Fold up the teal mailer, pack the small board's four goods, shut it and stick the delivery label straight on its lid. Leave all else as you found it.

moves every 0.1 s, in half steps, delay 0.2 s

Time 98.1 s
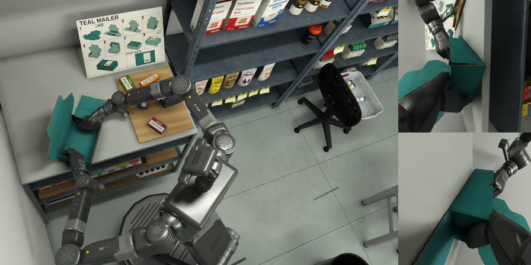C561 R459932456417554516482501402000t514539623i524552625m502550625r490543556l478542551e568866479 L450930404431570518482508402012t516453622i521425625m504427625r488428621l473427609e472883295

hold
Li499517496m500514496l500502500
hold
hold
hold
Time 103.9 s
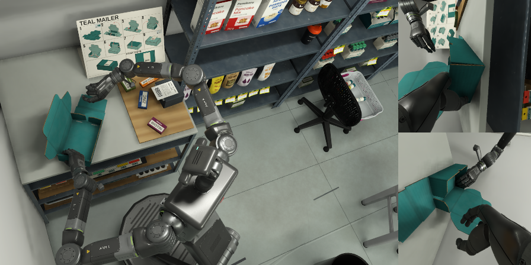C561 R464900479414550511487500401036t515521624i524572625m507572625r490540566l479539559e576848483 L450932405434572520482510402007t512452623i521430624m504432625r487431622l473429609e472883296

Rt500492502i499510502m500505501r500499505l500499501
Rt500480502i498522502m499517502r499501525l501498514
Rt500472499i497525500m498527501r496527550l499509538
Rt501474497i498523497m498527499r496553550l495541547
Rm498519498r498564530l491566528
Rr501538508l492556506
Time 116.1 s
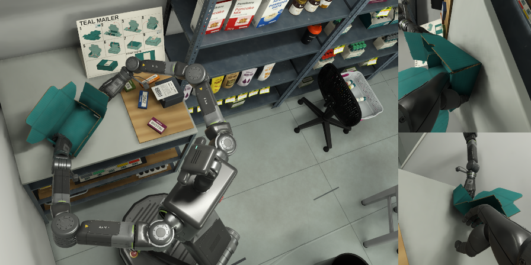C561 R486917481464593493448473419047t515516624i521578625m504578625r487578622l472580609e581849485 L434931423437570532449494414005t513451623i520430624m504433624r488436621l473432609e466864318

R500498498
hold
L501508498495500503500
R497494497503500497500 L504508499487500507500
R495490495509500494500m500502499 L504506501480500511500
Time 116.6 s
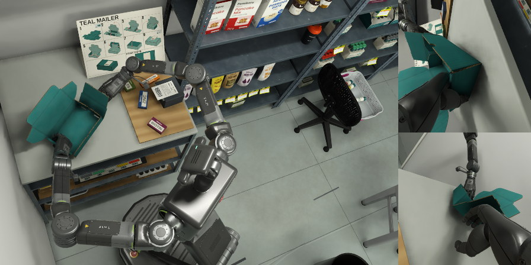C561 R486917482464593493448474419047t515516624i521578625m504578625r487578622l472580609e581849485 L434931423437570532449493414005t513450623i520430624m504433624r488435622l473433609e466864318

R492486494512500491500 L505506503474500513500t499466479i501517495l500499500
R492486494512500491500e488486493 L505506503472500513500
R492488494511500493500m500501500e488488495 L505506503473500515500
R493490496511500493500e490490494 L504504501475498515500t500467480m501509498r500503499
R495490497m500500501e490490494 L504506501482498511500
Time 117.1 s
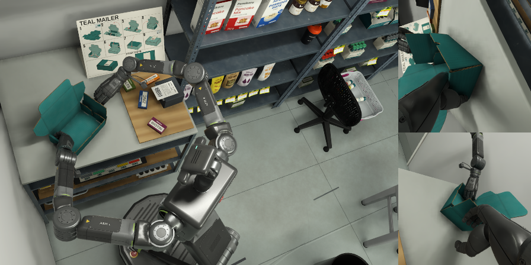C561 R485915481469595499447482417047t515516624i521578625m504579624r487578622l472580609e579845483 L435931424431569524449478417004t512450623i521430624m504432625r488433622l473432609e466862323

R498496499503500497500e495498497 L502506500489500505500r500501500l500501500
hold
R500498498 Lt499466479r500499500
hold
Rm500499500
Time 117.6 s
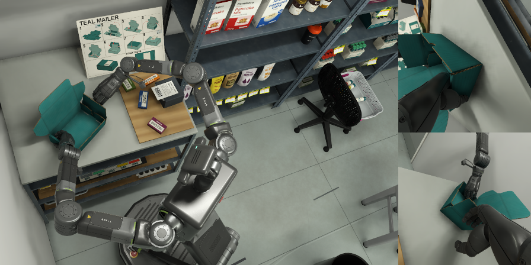C561 R484914481472596504446487417047t515516624i521578625m504579625r487578622l472580609e577844482 L435931424427566516451466419005t513451623i521430624m504432625r488435621l473433609e467860327

hold
R502498500 Lm500508498r500502500l500499500
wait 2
Lr500497500
hold
R501498498
R499492488505502497500 Lt498466479r500504499l500501500
R492478467514504490500e496470491
R482470447518504489500e484468487
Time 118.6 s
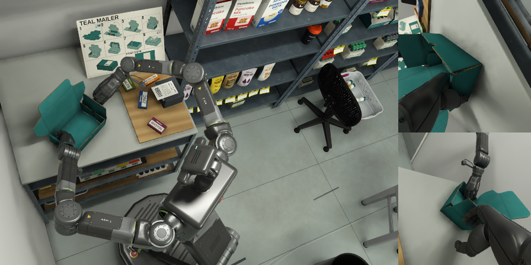C561 R484914481472596504446488417047t515516624i521578625m504577625r487578622l472580609e577844482 L435931424427566516451466419005t512451623i521430624m504432625r488433621l473432609e467860327

R475476442513502493500e480476485 Lr500499500
R474492447
R473502451m501501500 L501506498
R475514457 Lr500502500l500499500
R478524462m500504500
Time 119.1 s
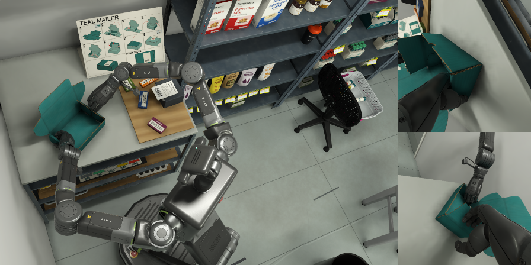C561 R480910471478597513444499417046t515516624i521578625m504576625r487578622l472580609e574838479 L435931424427566516451466419005t512451623i521430624m504432625r488435621l473433609e467859327

R484532469
R488540478i501506501m499501500 Lr500498500
R495548487m500499500
R499552494i501507501
R502546500m500499500 Lt498466479r500503499l500501500
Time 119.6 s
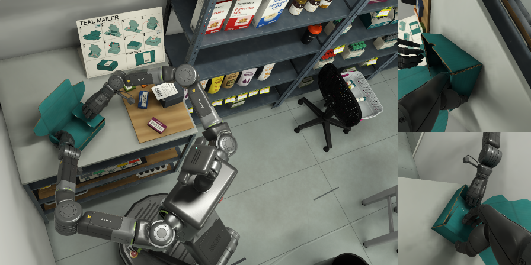C561 R474917462478597513444498417046t515516624i521575625m504579625r487578622l472580609e568840477 L435931424427566516451466419005t512451623i521430624m504432625r487435621l473432609e467859327

R502526501i500503501
hold
Ri500499500 Lr500501500
Ri500498500
R501502504502500501500t500502500i500501500m500501500r500497500l500498500
R493512512509500510500t500505500i500501500r500495500l500495500 Lr501500500l500499500
R483526521516500523500r500495500
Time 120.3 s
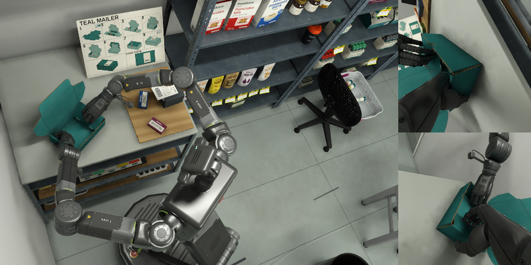C561 R474924462478597513444498417049t515516624i521581626m504578625r487578622l472580609e566845477 L435931424427566516451466419005t512451623i521430624m504432625r487436621l473433609e467859327

R480530526518500531500t500504500i500500499r500495500l500495500
R480524526519500534500t500504500i500500499r500495500l500495500
R483516521517498535500r500494500l500495500
R486512518515496535500t500503500r500494500l501495500
R485508516515496535500t500503500r500500499l501495500
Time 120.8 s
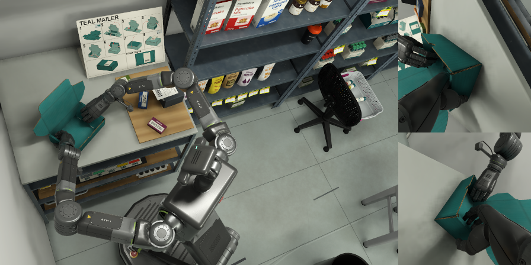C561 R469928466461589523445497417045t515521624i521584625m504579625r487571622l472574609e569850479 L435931424427566516451466419005t512451623i520430624m504432625r488435621l473432609e467859327

R486506518515496535500t500503500r500501500l500495500
R491504515510498524500t500503500l500495500
R500502510t500503500i500499501l500495500
Rt500503500l500495500
Rt499503500l500495500
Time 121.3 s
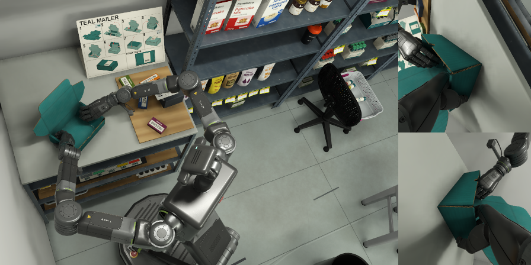C561 R465930470437572531449492414042t515525624i521585625m504579625r487570622l472566609e576863483 L435931424427566516451466419005t512451623i520430624m504432625r488435621l473432609e467859327

R501498504t499503500i500499500l500495500
R503498505t500503500i499500500l500495500
Rt500503500l500495500
Rt500503500m500500501l501500500 Lt497466478i501517496r499501500l500501500
Rt500503500i501500500m500500501
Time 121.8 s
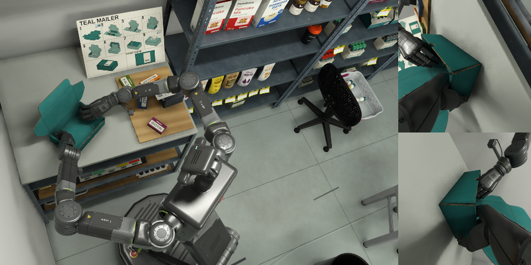C561 R465930471437571531449492414038t515530624i521587625m504580625r487571622l472559609e577864483 L435931424427566516451466419005t512451623i520430624m504432625r488435621l473432609e467859327

Rt500503500i501500500m500499500l501501499
R503500503t500503500m500499499 Lr500499500
Rt500503500
Rt500503500
Rt500503500m500499500 Lt497466479r500502500l499499500
Rt500503499i500497500r501507499l500516501
Rt502517493i499488500m500494499l500521500
R500500500t504530485i499480499m500490498r500505499 Lr500498500
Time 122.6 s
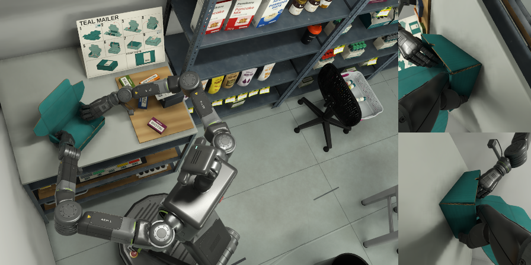C561 R465930471437571531449492414034t515536624i521588625m504581625r487572622l472559609e577864483 L435931424427566516452466419005t512450623i521429624m504432625r487435621l473433609e467859327

Rt505532482i499478498m500488497r500502500
R498496492t503526487i500485498m500490498r500496500l501499500
Rt503528485i500485497m500489498r500495500 Lr501503499
hold
Ri500484497r500495499
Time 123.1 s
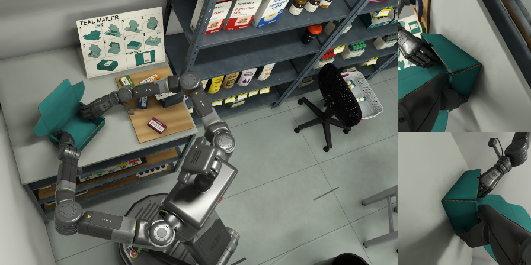C561 R466930472437571532449492415018t516544621i521578625m504575624r488577621l472580609e577864483 L435931424427566516452466419005t511451623i521429624m504432625r487434621l472432609e467859327

Ri500485497r500499500l500499500
Rm501490497r500501500
R500496492r500503501
R500496494
R501496498r500499500l500499500 Lr500501500
R502494500
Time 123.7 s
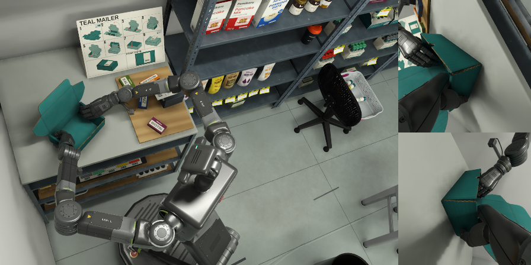C561 R466930472437571532448492415016t516544622i521577625m504574625r488573621l473576609e577864483 L435931424427566516452466419005t511451623i521429624m504432625r488436620l472432609e467859327

R504494501
R505494503t501521490i500488498m500491498r500501500
Rt500516493i500491499m500492498
Rt500515493
Rr500499500 Lr499500500
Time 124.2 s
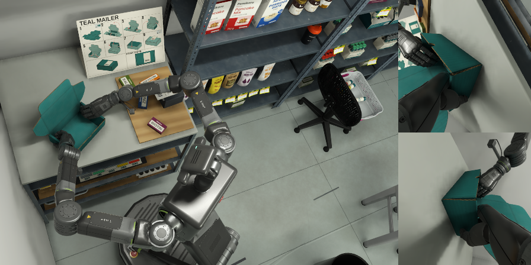C561 R466930472437571531449492414016t516546622i521578625m504575625r488573621l473576609e578865483 L435931424427566516451466419005t511451623i521429624m504432625r488436621l472432609e467859327

Rt500516492i499489498m500490497r500497499
hold
Rt501521489i499485497m500488497r500497499l500499500
R502496501t502525487i500484497r500497500
R505494505t502526486i500483497m501487497
Rm501487496l500499500
R506494507i500482497m501486496
R506494507t501525486l500499500
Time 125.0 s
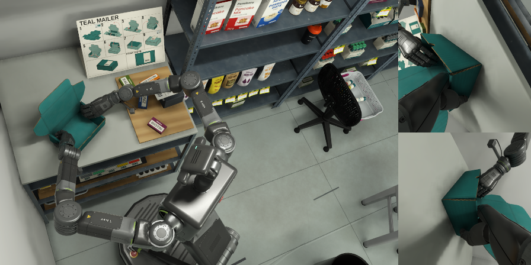C561 R466930473437571531449492414015t516546622i521578625m504575625r487572621l473575609e578865484 L435931424427566516451466419005t511450623i521429624m504432625r487435621l472432609e467859327

R506496507
hold
Rt501524487i499482496r501495499
hold
hold
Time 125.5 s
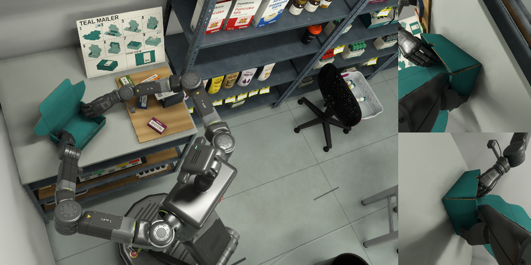C561 R467930474437571531449492414014t516547622i521577625m504575625r487573621l472574609e579865484 L436931425427566517451466419005t511450623i521429624m504432625r487435621l472432609e467860327

Rt500524487m500486495r500494499l500498500
hold
hold
R503494505
R505494505i500486497m500487497r501494499l500499500
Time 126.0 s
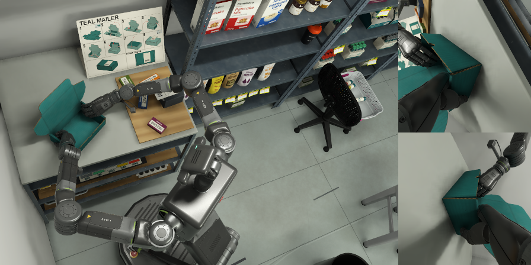C561 R467930474437571531449492414009t516549622i521574625m504573624r487572621l472572609e579865484 L436931425427566517451466419005t511450623i521429624m504432625r487435621l472432609e467860327

R506494507
R506494507t499521489m500487497r501493498l500497500
R506494509
R507494511
Rt499523489i499489497m501487496 Lt498468479r501502500
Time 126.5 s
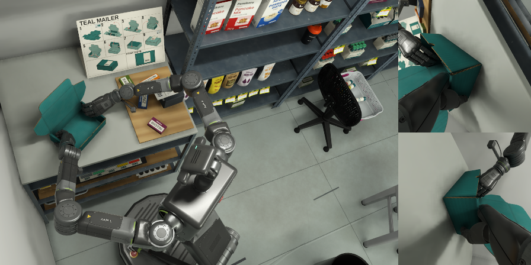C561 R467930474437571531450493414005t516551621i521570624m504570624r488571621l472572609e580865484 L436931425427567517451467419005t511450623i521429624m504431625r487435621l472432609e467860327

Rl501497499
Rt499523488i499488497
Ri500487496m501485494
Lt498468480i500519495r500501500
R503498505t498517491i500490497m500489496r500494499l501497500
R501506504t497512494i499493498m500491497
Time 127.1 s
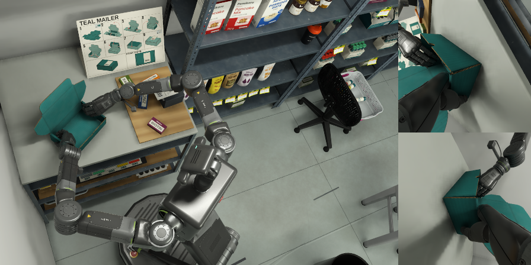C561 R468930475437571531450493414003t516552622i521570625m504570625r488571621l472572609e580865484 L436931425427567517451467420005t511449623i521428624m503431625r488435621l472432609e467860328

R500514502t498510496i499495499r500495499
R500520500t498508496i500496499m501490496l501498500
R500526498t499507497i500497500m501490497
R500532498t500507497i500498500m500491498
R501534498t501507497i500499500m500492498r501496499l501499500
